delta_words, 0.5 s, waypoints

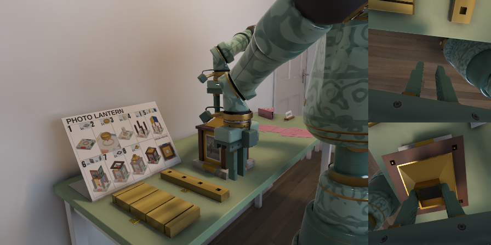R 133 183 902, -1 100 -1, -66 1 75, 39. L 116 263 561, 0 100 1, 76 -1 65, 22. Base. Camera 394, -1 23 97, 100 5 0

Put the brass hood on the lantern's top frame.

R up 10 open 15 L right 0 B500500500
